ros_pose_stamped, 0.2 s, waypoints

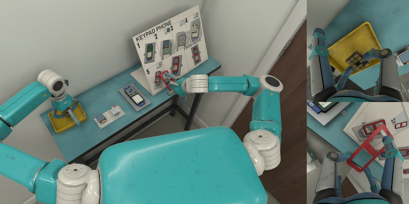R 470 -133 69, 58 21 -79, 42 -90 8, 42, tips 0 -28 123, 75 0 121, 0 28 123, -75 0 121. L 437 360 42, 0 0 -100, 55 -83 0, 33, tips 0 23 111, 89 0 114, 0 -23 111, -88 0 115. Base. Camera -126 124 855, 56 -15 -82, -20 -98 4
right_pose: {position: {x: 0.4695, y: -0.1329, z: 0.0692}, orientation: {x: -0.920, y: -0.218, z: -0.322, w: 0.035}}
right_gripper: {position: 0.0420}
right_thumb: {thumb_x: 0.0000, thumb_y: -0.0277, thumb_z: 0.1226}
right_index: {index_x: 0.0754, index_y: 0.0000, index_z: 0.1214}
right_middle: {middle_x: 0.0000, middle_y: 0.0277, middle_z: 0.1228}
right_ring: {ring_x: -0.0754, ring_y: 0.0000, ring_z: 0.1214}
left_pose: {position: {x: 0.4372, y: 0.3600, z: 0.0419}, orientation: {x: -0.957, y: -0.290, z: 0.000, w: 0.002}}
left_gripper: {position: 0.0328}
left_thumb: {thumb_x: 0.0000, thumb_y: 0.0234, thumb_z: 0.1110}
left_index: {index_x: 0.0889, index_y: 0.0000, index_z: 0.1145}
left_middle: {middle_x: 0.0000, middle_y: -0.0227, middle_z: 0.1111}
left_ring: {ring_x: -0.0881, ring_y: 0.0000, ring_z: 0.1152}
base: {forward: 0.0000, left: 0.0000, turn_left: 0.000}

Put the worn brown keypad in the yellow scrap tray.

right_pose: {position: {x: 0.4692, y: -0.1323, z: 0.0690}, orientation: {x: -0.920, y: -0.218, z: -0.323, w: 0.035}}
right_gripper: {position: 0.0277}
right_thumb: {thumb_x: 0.0000, thumb_y: -0.0100, thumb_z: 0.1155}
right_index: {index_x: 0.0750, index_y: 0.0000, index_z: 0.1216}
right_middle: {middle_x: 0.0000, middle_y: 0.0022, middle_z: 0.1113}
right_ring: {ring_x: -0.0750, ring_y: 0.0000, ring_z: 0.1216}
left_pose: {position: {x: 0.4366, y: 0.3598, z: 0.0285}, orientation: {x: -0.957, y: -0.290, z: 0.000, w: 0.002}}
left_gripper: {position: 0.0292}
left_thumb: {thumb_x: 0.0000, thumb_y: 0.0221, thumb_z: 0.1102}
left_index: {index_x: 0.0890, index_y: 0.0000, index_z: 0.1144}
left_middle: {middle_x: 0.0000, middle_y: -0.0200, middle_z: 0.1100}
left_ring: {ring_x: -0.0922, ring_y: 0.0000, ring_z: 0.1115}
base: {forward: 0.0001, left: 0.0000, turn_left: 0.001}
